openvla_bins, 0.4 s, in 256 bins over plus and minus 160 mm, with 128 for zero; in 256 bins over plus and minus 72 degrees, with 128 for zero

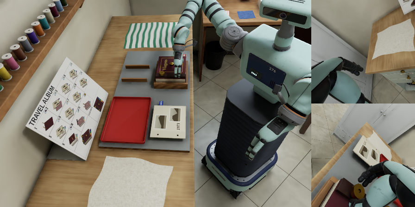R 123 -163 1177, 8 66 75, -28 73 -62, 36, tips 13 15 104, 20 64 105, 6 64 105. L 308 124 651, 8 66 75, 82 -47 32, 81, tips 13 10 103, 18 -89 104, 3 -90 105. Base. Camera 1798, -8 -66 -75

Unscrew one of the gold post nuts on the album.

128 128 129 128 129 128 84 128 131 128 128 124 128 129 124 128 128 128 128 128 128 128 255 128 128 128 128 128 128 128 128 128 128 128 128
